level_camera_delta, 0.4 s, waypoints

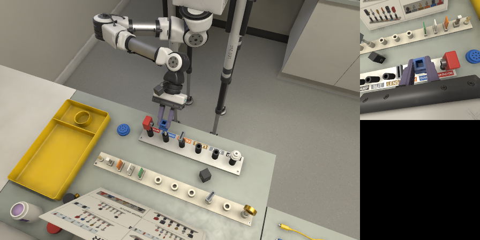R -69 751 425, -24 74 -63, -93 0 36, 23. Base. Camera 903, -1 86 50, 100 1 0

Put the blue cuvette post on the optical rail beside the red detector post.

R499527500499500499477 B500500500
